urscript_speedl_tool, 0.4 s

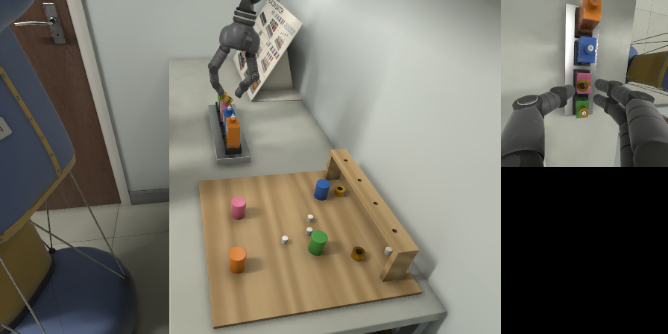R -38 404 870, -18 96 -20, -96 -21 -17, 33, tips 0 -28 176, 15 27 178, -15 27 178. Base. Camera 531, 3 62 78, 100 -5 0

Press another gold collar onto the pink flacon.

speedl(in_tool([0.004, -0.008, 0.006, -0.20, -0.09, -0.03]), a=5)
rq_move(199)
set_thumb([0.000, 0.000, 0.000])
set_index([0.000, 0.000, 0.000])
set_middle([0.000, 0.000, 0.000])
set_base([0.000, 0.000, 0.000])
